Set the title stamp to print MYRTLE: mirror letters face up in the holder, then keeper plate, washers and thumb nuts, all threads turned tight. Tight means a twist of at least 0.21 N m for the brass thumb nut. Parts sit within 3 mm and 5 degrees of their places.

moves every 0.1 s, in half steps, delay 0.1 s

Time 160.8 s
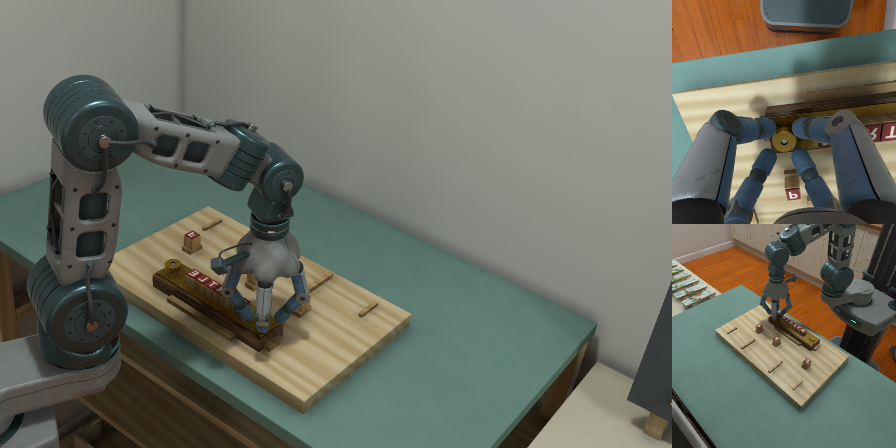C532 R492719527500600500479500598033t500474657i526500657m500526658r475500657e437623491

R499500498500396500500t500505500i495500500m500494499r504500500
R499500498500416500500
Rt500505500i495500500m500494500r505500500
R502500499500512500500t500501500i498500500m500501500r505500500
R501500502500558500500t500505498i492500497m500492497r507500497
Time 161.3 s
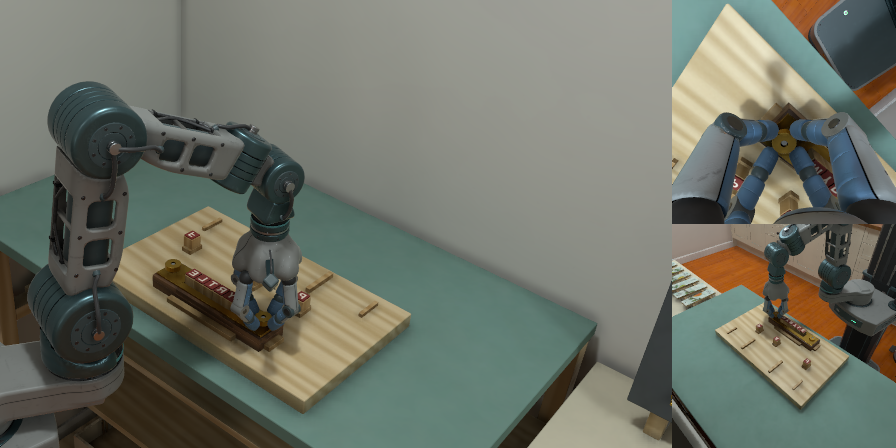C532 R492719526500600500423500564025t500478658i522500658m500523658r478500658e439623489

R500500500500592500500t500514493i478500489m500478488r520500489
R500500500500606500500t500521488i467500479m500466479r531500480
R500500500500610500500t500523486i464500476m500465476r532500478
R500498500500612500500t500522487i465500476
R501498502500612500500m500466477
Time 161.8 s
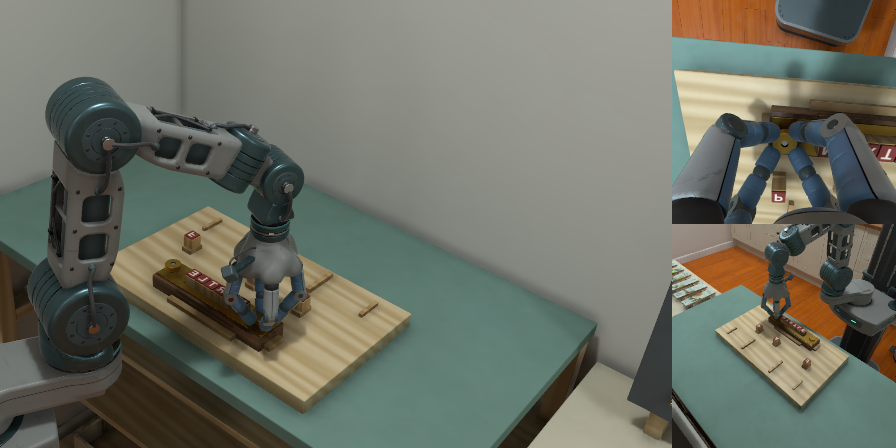C532 R492719526500600500498500600020t500481656i520500657m500520657r481500656e436623493

R501498502500612500500t500521488
R500498500500610500500
R500498500500610500500
R501498502500610500500
R501498502500612500500
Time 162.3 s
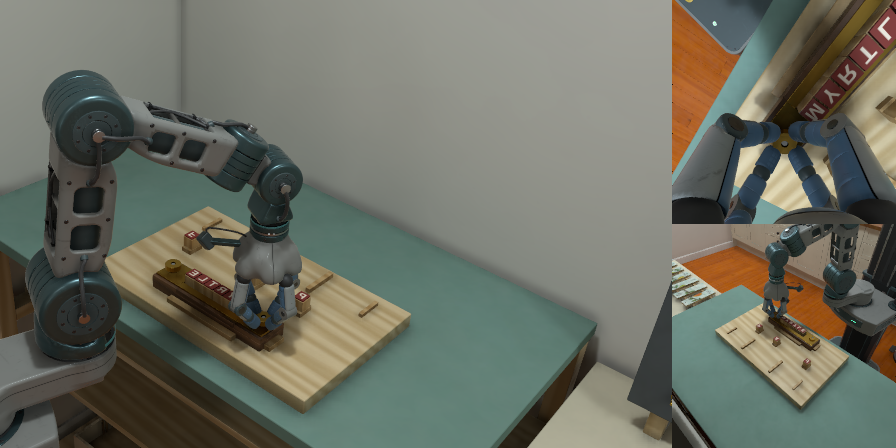C532 R492719526500600500584500554020t500481656i520500657m500520657r481500656e434623498

R503498501500612500500
R502498499500610500500
R502498499500610500500
R503498501500612500500
R503498501500612500500
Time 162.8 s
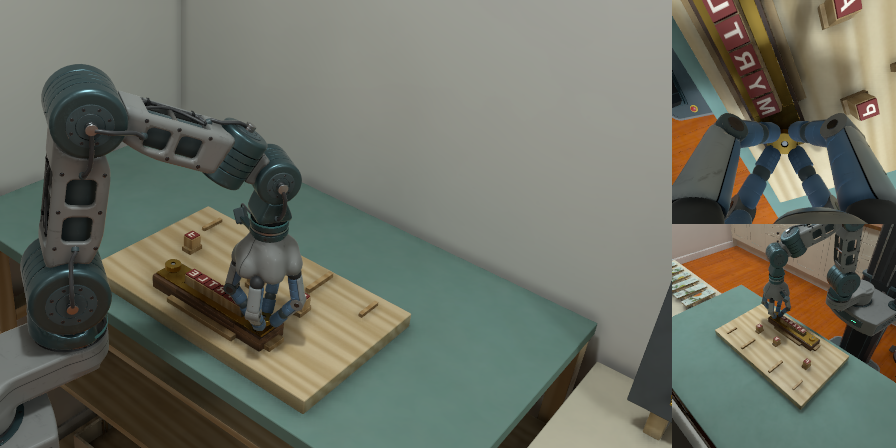C532 R492719527500600500590500457020t500481656i520500657m500520657r481500656e432623502

R502498499500612500500
R502498499500612500500
R502498499500602500500
R502498499500582500500
R502498499500554500500
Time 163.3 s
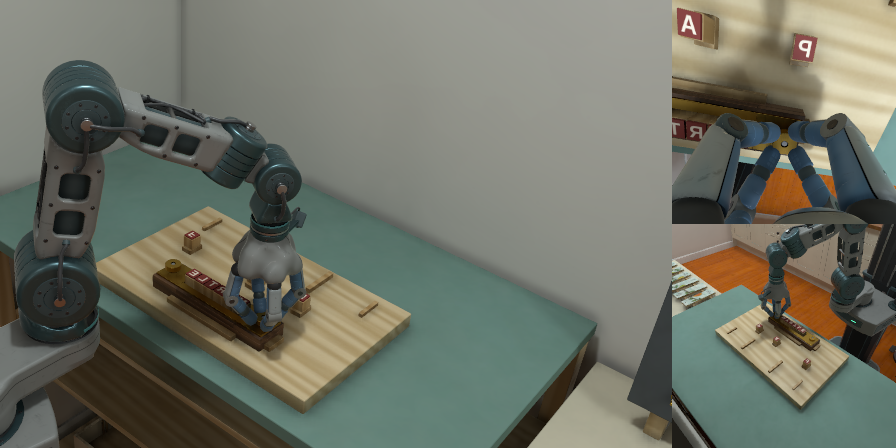C532 R492719527500600500517500401020t500481656i520500657m500520657r480500656e430624506

R502498499499526498500
R502498499499510498500
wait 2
Rt500511494i482500490m501481490r518500490
Rt500501500i501500500m500501500r501500500
Rt500498500i502500500m500502500r498500500
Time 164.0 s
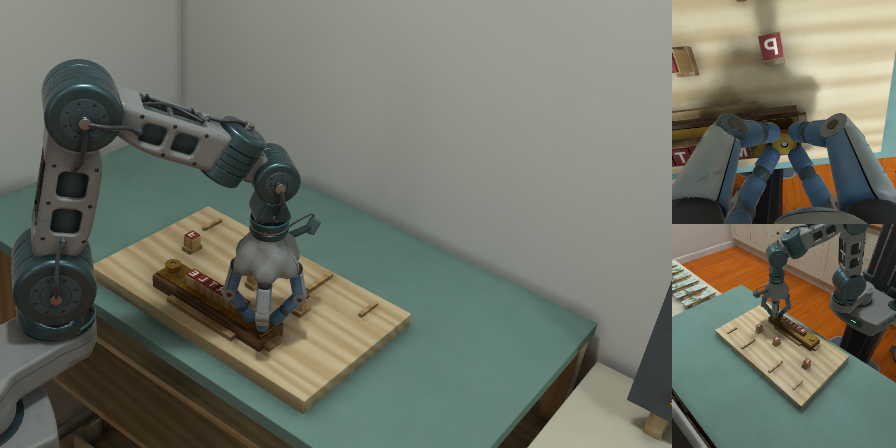C532 R492719527500600500501500400021t500480656i520500657m500521657r479500657e430624506

Rt500496500i504500500m500504500r496500500
Ri504500499m500504499r497500499
Ri503500500m500503500
hold
Rt500499500i501500500r499500500
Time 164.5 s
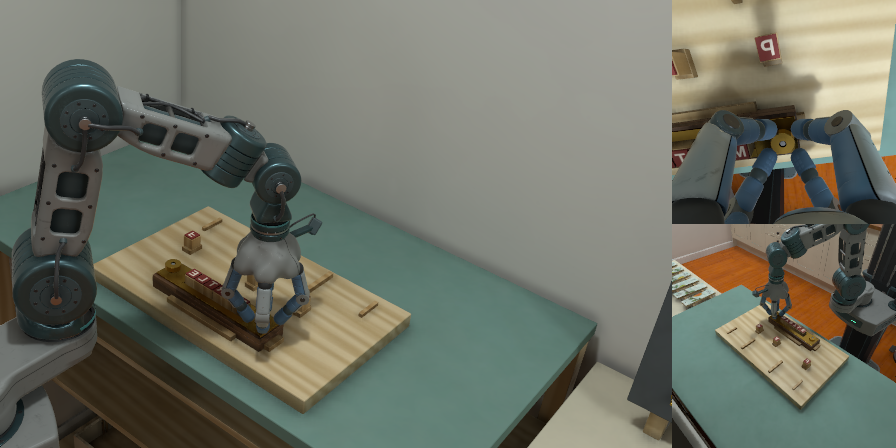C532 R493719526500600500499500400031t500476657i525500657m500526657r475500656e430624506

R500494500t500498500i502500500m500501500r498500500
R500482500t500498501r498500501
R503462505t500487501i513500501m500513501r487500501
R509440513t500487501i513500501r487500501
R524422532t500489500m500511500
R543414555i505500500
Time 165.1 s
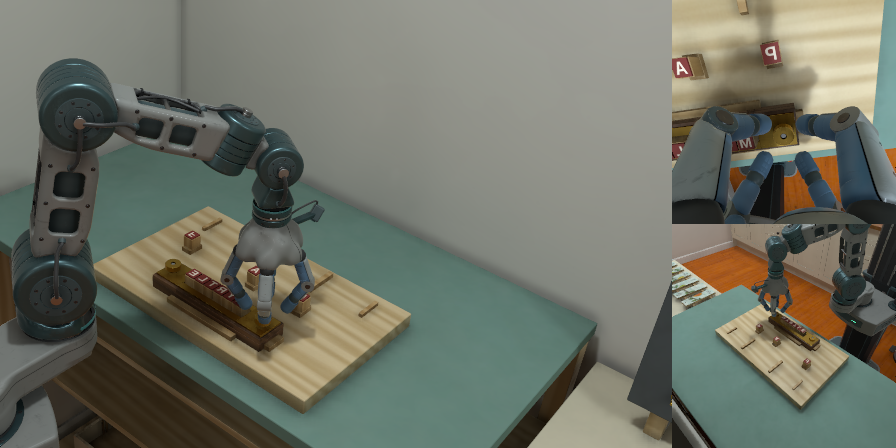C532 R494709528501600500499500400054t500463658i536500658m500536658r464500658e429623506

R556418574
R560432580
R552452571
R537474550
R520490527
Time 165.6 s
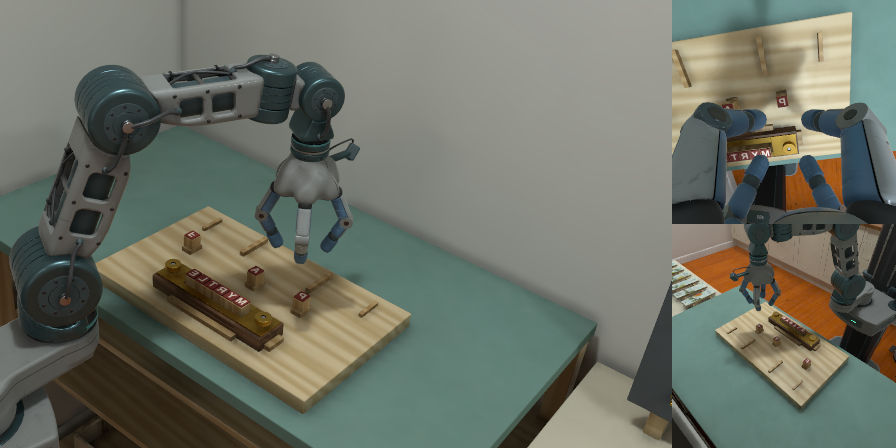C532 R507691546500600500499500400060t500460657i539500658m500539657r461500658e444629514

R508498512
R502500503
hold
hold
hold
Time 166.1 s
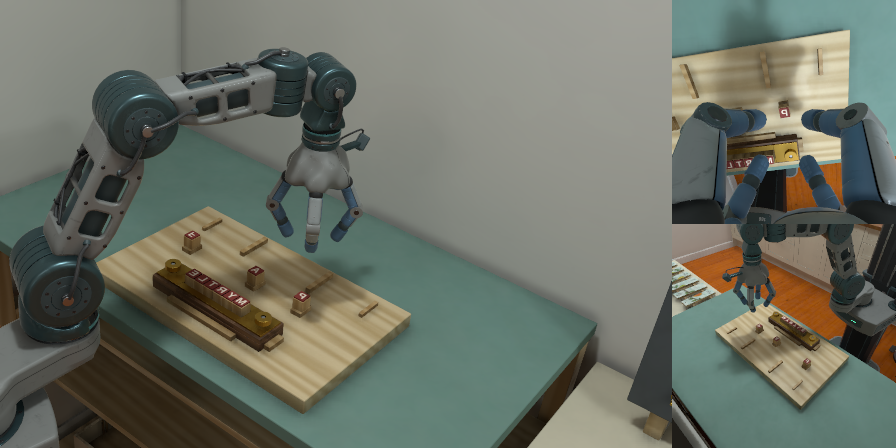C532 R509691548500600500499500400060t500460657i540500658m500539657r461500658e445630515

hold
hold
hold
hold
hold
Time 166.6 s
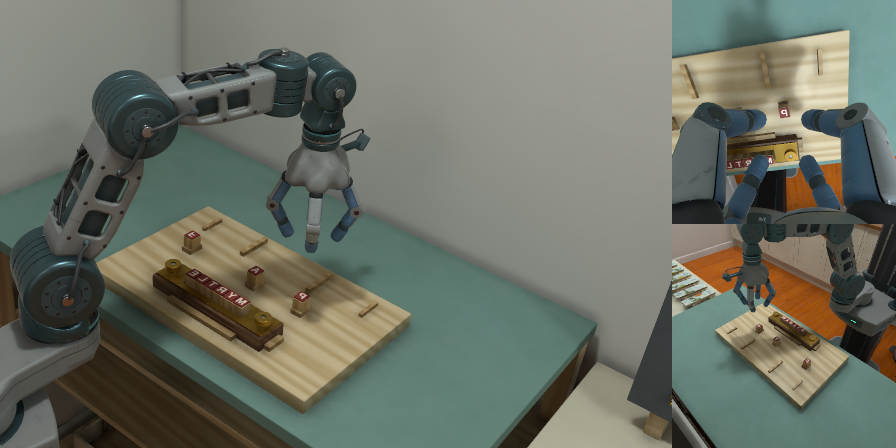C532 R509691548500600500499500400060t500460657i540500658m500539657r461500658e445629515

hold
hold
hold
hold
hold
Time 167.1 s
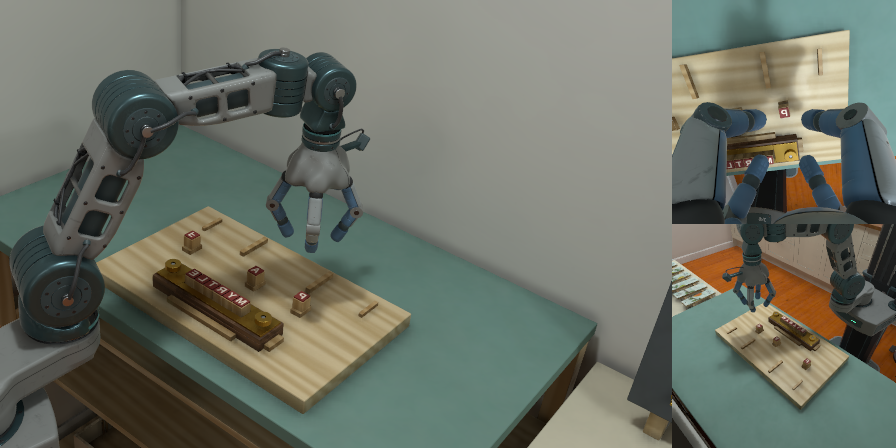C532 R509691548500600500499500400060t500460657i539500658m500539657r461500658e445629515

done
